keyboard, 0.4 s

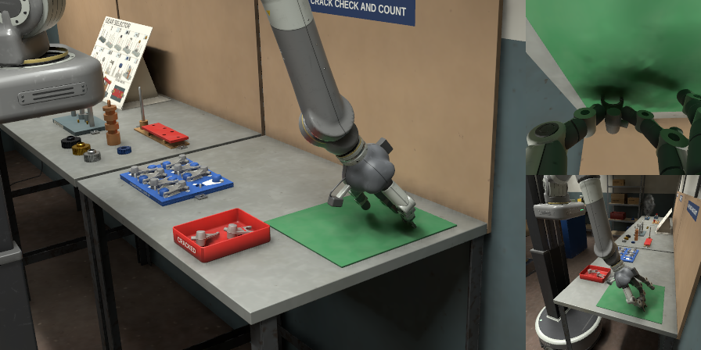R 245 604 1421, 54 79 30, -44 -3 90, 19, tips 0 -23 176, 30 95 176, 0 20 178, -30 94 176. Base. Camera 652, -2 34 94, 100 5 0

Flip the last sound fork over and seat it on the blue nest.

> a4 f7 s3 k6 j13 x15
